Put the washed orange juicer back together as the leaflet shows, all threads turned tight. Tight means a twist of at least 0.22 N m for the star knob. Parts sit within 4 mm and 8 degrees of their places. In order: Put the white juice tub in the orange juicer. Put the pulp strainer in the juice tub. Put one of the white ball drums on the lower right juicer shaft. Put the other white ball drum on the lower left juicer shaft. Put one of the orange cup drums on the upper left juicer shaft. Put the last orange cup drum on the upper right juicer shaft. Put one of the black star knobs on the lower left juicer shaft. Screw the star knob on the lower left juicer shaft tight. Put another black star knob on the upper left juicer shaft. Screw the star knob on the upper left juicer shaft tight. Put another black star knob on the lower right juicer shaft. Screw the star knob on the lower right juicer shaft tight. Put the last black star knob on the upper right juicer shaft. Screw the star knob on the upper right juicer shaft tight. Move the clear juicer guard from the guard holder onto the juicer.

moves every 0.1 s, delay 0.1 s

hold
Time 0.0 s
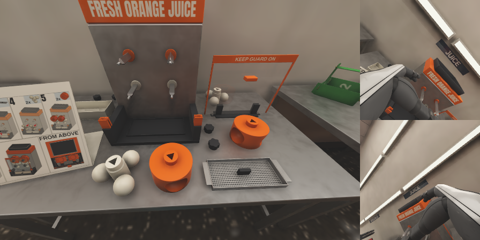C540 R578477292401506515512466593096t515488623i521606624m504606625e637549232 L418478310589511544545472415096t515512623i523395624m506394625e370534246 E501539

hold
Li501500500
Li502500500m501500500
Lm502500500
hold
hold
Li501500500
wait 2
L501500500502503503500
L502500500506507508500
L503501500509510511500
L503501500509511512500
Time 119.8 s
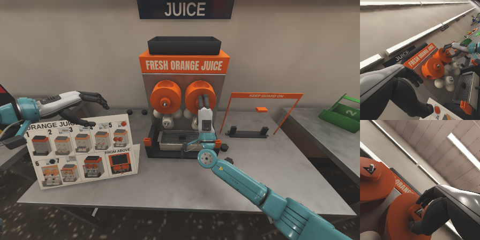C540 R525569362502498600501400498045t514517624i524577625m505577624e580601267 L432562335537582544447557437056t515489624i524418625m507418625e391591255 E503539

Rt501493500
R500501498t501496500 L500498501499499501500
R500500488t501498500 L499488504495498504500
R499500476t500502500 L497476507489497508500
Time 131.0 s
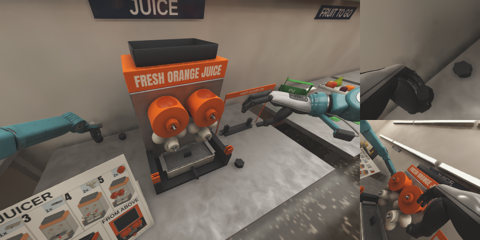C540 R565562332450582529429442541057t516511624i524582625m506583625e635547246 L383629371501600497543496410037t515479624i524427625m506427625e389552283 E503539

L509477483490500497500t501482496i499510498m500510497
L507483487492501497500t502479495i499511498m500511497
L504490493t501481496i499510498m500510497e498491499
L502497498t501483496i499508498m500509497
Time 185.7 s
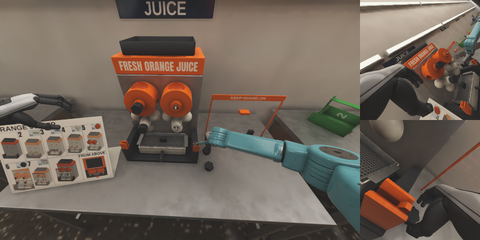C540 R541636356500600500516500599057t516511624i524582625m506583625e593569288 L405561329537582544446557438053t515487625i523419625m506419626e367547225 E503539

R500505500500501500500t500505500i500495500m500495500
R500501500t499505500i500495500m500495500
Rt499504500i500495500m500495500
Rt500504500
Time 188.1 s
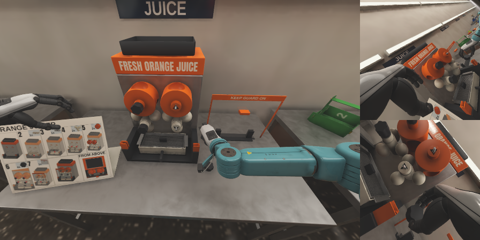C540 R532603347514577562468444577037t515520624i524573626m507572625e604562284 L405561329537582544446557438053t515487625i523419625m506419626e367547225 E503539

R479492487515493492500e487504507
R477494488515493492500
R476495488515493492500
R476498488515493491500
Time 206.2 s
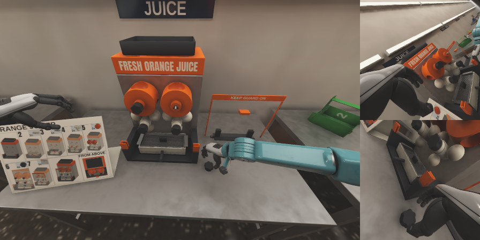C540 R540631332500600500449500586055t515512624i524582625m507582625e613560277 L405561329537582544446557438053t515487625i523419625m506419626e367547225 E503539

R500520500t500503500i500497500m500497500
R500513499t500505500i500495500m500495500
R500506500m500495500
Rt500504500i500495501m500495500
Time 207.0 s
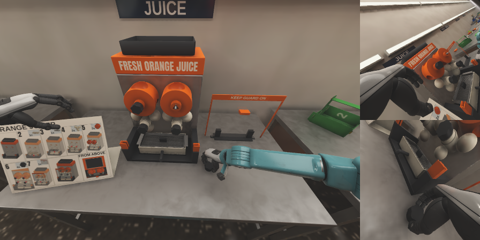C540 R540640332500600500449500586041t515518625i524574625m507574626e611565277 L405561329537582544446557438053t515487625i523419625m506419626e367547225 E503539

Rt502521495i499491498m499490497
R500498500t501522495i499489498m499489497
R500487500t501522495i499488498m500487497
R500476499502499500500
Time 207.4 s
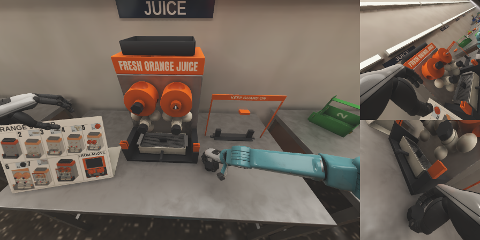C540 R540640332500600500449500586037t515521624i524573625m506573625e611564277 L405561329537582544446557438053t515487625i523419625m506419626e367547225 E503539

R501470495507498500500t501519496i499490498m500489497
R501469491512497499500t501516497i499493499m500492498
R499471490515496499500
R495473490517496499500e510499488
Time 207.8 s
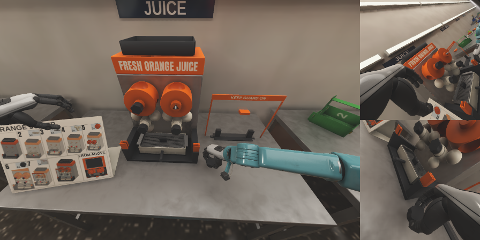C540 R540628330500600510447492585037t515520624i524572625m507573625e616561274 L405561329537582544446557438053t515487625i523419625m506419626e367547225 E503539

R492473492518496498500t501519496i499492498m499490497
R489473493517496498500t502521495i499490498
R485474495517496498500t501519496i499491498
R483473497518497497500t501516497i499493499m500492498
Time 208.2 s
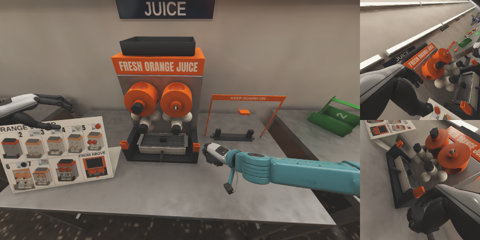C540 R537617328501594535442472577037t515520624i524572625m506573625e619562270 L405562330537582544446557438053t515487625i523419625m506419626e367547226 E503539

R481474498518497497500
R480474499517497497500
R479474499517497497500e486506512
R478474500518497497500e484506514
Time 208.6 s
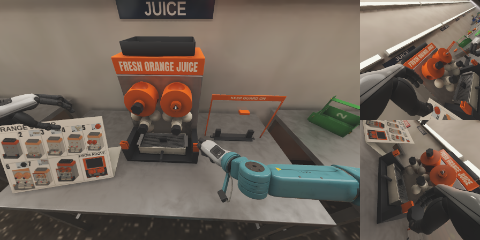C540 R529605328503581558437456564037t515520624i524572625m506573626e615566272 L405562330537582544446557438053t515487625i523419625m506419626e367547225 E503539

R477475500518497497500e482507514
R477476501517498497500e481508513
R477476501517498498500e480507513
R477476502518498497500e479506513
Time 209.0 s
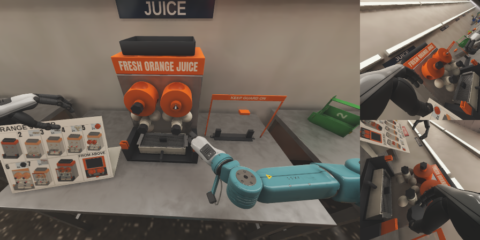C540 R519593328504563577433445549037t515520624i524572625m506573626e608568278 L405561329537582544446557438053t515487625i523419625m506419626e367547225 E503539

R478477503518498497500e479505512
R478478503518498497500e479504511
R479479503518499497500e479503511
R479479504518499497500e479501511
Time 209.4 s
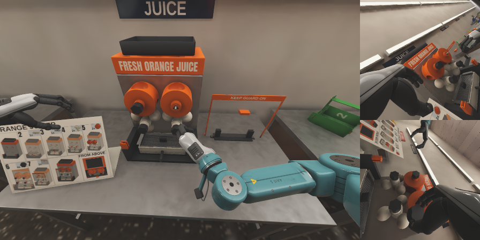C540 R510582330504541591429437531037t515520624i524572625m506573626e599571284 L405561329537582544446557438053t515487625i523419625m506419626e367547225 E503539

R480481506518499497500e481500510
R482483508517500496500e482499509
R485485511517500496500e485498507
R488487515515500497500e488496506
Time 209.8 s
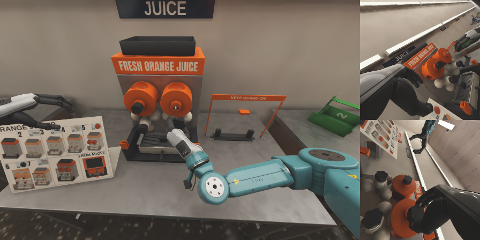C540 R501572333504515599425435513037t515520624i524572625m506573626e590571288 L405561329537582544446557438053t515487625i523419625m506419626e367547225 E503539

R493493519509500498500e493495505
R498497521e497495503
R500499514e500497502
R500500506e500498501
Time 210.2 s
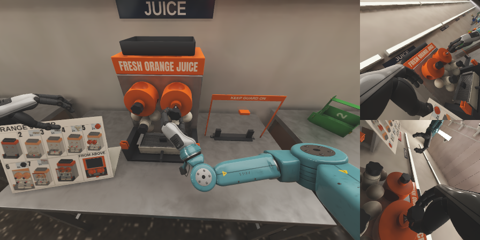C540 R498568341505500600423436504037t515520624i524572625m506573626e587569290 L405562329537582544446557438053t515487625i523419625m506419626e367547225 E503539

hold
R500500500
hold
hold
R500501502501500501500
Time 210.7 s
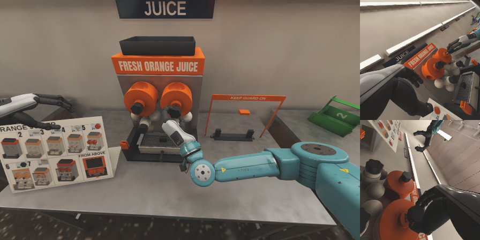C540 R498568342505501600423436504037t515520624i524572625m506573626e587568290 L405562329537582544446557438053t515487625i523419625m506419626e367547225 E503539

R500502504
R500502507
R500501509
R500500509
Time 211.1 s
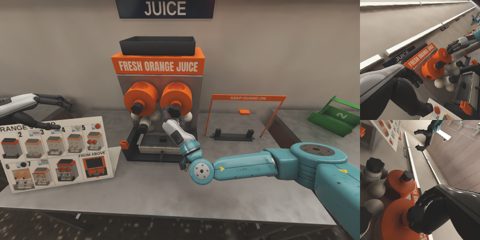C540 R498569344505500600424435504037t515520624i524572625m506573626e586569290 L405562329537582544446557438053t515487625i523419625m506419626e367547225 E503539

R501500508
R501500505
hold
R500499501
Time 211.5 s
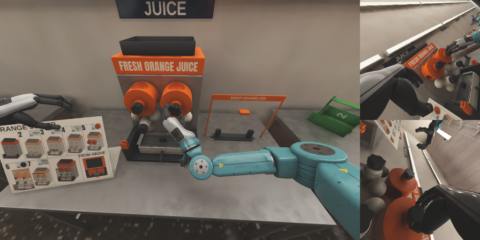C540 R498569347505500600424435503037t515520624i524572625m506573626e586569291 L405562329537582544446557438053t515487625i523419625m506419626e367547225 E503539

hold
hold
hold
R500500502
R500500504500500504500
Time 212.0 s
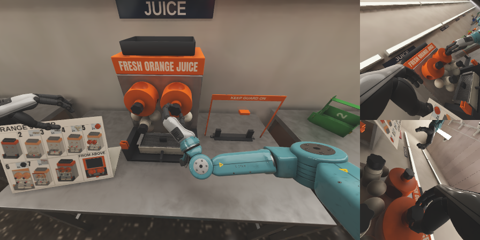C540 R498569347505500600424435504037t515520624i524572625m506573626e586568291 L405562329537582544446557438053t515487625i523419625m506419626e367547225 E503539

R500500504501500523500t501518496i499491498m500490497e487518496
R500500503502500544500t501521495i499491498m500489496e472534492
R501500503503500554500t502523494i499490497m500488496
R501501502503500553500t502519496i499492498m500491497e457534487
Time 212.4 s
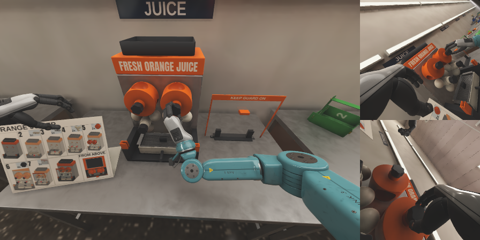C540 R498569348504500600458409502036t514520624i524571625m507572625e580576289 L405561329537582544446557438053t515487625i523419625m506419626e367547225 E503539

R501501501502500534500t501506499i500498500m500497500
Rt500499500i500501500m499501500
Rt500498500i500502500m499501500
R501501502499501501500t500498500i500502500m500502500
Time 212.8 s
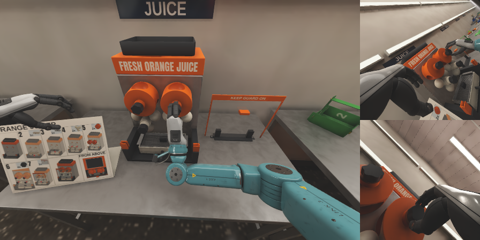C540 R498569348504499600496400499039t514519624i524572625m507574625e569585286 L405562330537582544446557438053t515487625i523419625m506419626e367547225 E503539

R501501501t500497500i500502500m500502500
R500501500500500500500t501494500i500506500m500505500
Rt501492500i499511500m500510500
R500500500i500508500m500508500
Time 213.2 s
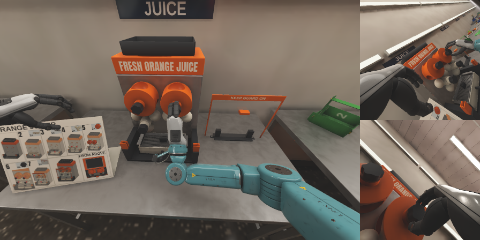C540 R498569349505499600497400500047t514515624i524577625m507578625e568585285 L405562330537582544446557438053t515487625i523419625m506419626e367547225 E503539

Rm500504500
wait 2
R500499500
R500493500
R498487500499500499500
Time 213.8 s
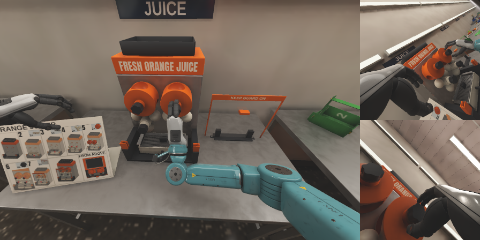C540 R498569349505499600497400500058t515510624i524583625m507584625e568585285 L405562330537582544446557438053t515487625i523419625m506419626e367547225 E503539

R491487500499500497500
R483489501500500495500
R482485500500500494500t501503500
R488481500500500493500t502506500
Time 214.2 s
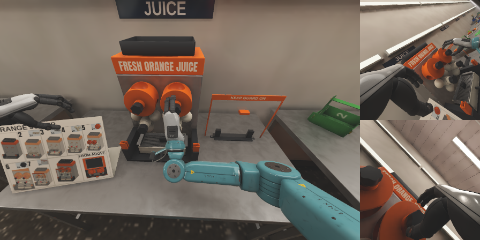C540 R494564349505500600492400501063t514505624i524583625m507584625e566583287 L405562329537582544446557438053t515487625i523419625m506419626e367547225 E503539

R497479499500500493500t500508500e505486508
R506480500500500494500t498509500
R515485500500500494500t495508500
R521492501500500493500t492505500
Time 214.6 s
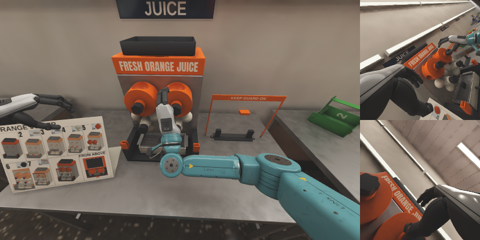C540 R492556348504500600483401501058t521511624i524583625m507584625e567579290 L405562330537582544446557438053t515487625i523419625m506419626e367547225 E503539

R522502501499501492500t491500500
R520511502499501493500t492495500
R514519502499500493500t495492501
R507524502499500493500t498489501e511502497
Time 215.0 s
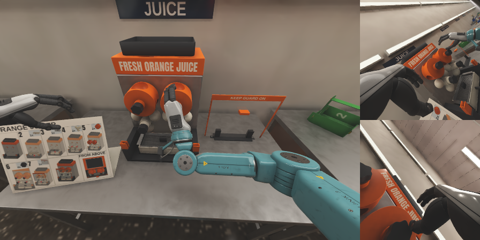C540 R499555348505500600474403501048t513520624i524583625m507584625e576577290 L405562330537582544446557438053t515487625i523419625m506419626e367547226 E503539

R497524501500500493500t501489501e501502499
R489521501500500493500t504490500
R481516501499500493500t506494500
R477509501499500494500t508497500
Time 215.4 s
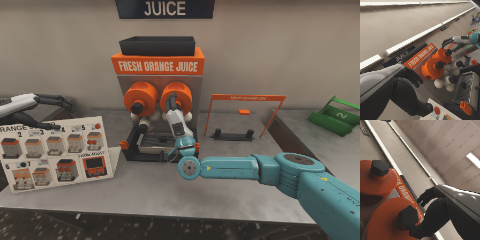C540 R499563349505499600464407501060t508508624i524583625m507584625e578578289 L405562329537582544446557438053t515487625i523419625m506419626e367547225 E503539

R477500500499499494500t508501500
R480491500500499494500t507505500
R486484500500500494500t504508500
R494481499500500494500t501509500e500486508
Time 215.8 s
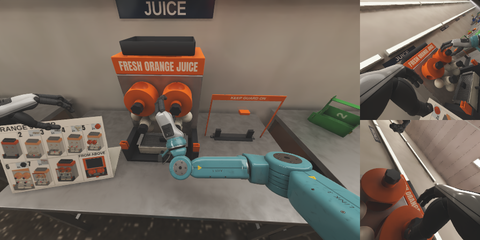C540 R490564349504500600456410502067t517502624i524583625m507584625e572577290 L405562329537582544446557438053t515487625i523419625m506419626e367547225 E503539

R503481499499500493500t497510501
R512483500499500493500t494508501
R520490501500501493500t492504500
R523499502500501493500t490499500
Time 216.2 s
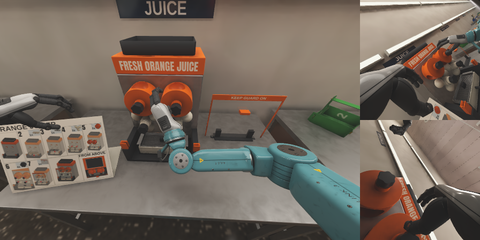C540 R489556348504500600448415502054t523515625i524583625m507584625e574571293 L405561329537582544446557438053t515487625i523419625m506419626e367547225 E503539

R521509502499500493500t491494500
R517517502499500493500t494491500
R510523502499500493500t498489500e511500496
R501525501499500493500t502490500e503502498
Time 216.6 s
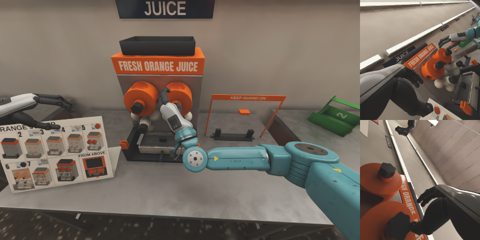C540 R497557348504500600439420502051t510517624i524583625m507584625e583570291 L405561329537582544446557438053t515487625i523419625m506419626e367547225 E503539

R492524501499500493500t505491500e494505500
R485520501499500494500t507495500e487506501
R479512501500500494500t508499501e483502503
R477504500500500494500t508503501e482498505
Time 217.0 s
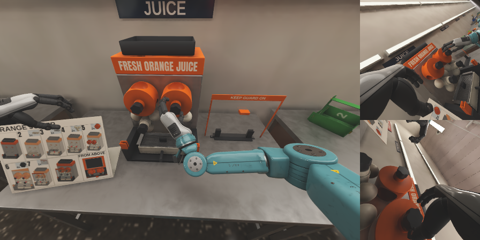C540 R495566349505500600432427503065t510504623i524583625m507584625e581571291 L405561329537582544446557438053t515487625i523419625m506419626e367547225 E503539

R479494499499499494500t506506501
R483487500499500494500t503510501
R492482500500500493500t499511500
R500480500500500493500t495511500
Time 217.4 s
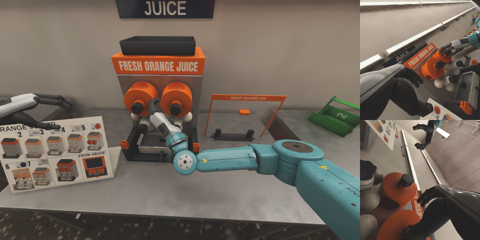C540 R486565349505500600426433503065t522503624i524583625m507584625e575569293 L405562329537582544446557438053t515487625i523419625m506419626e367547225 E503539

R511483500500500493500
R518489501499500493500t491501500
R522498502499501493500t491497500e522486499
R522506502499501493500t492493500
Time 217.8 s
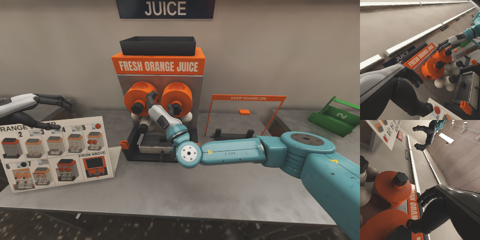C540 R488557348504500600419441503049t519519624i524583625m507584625e579563295 L405562329537582544446557438053t515487625i523419625m506419626e367547225 E503539

R519515501499500493500t496491500
R514521501499500493500t500489500
R505525501499500494500t502490500
R496526501499500494500t505493500
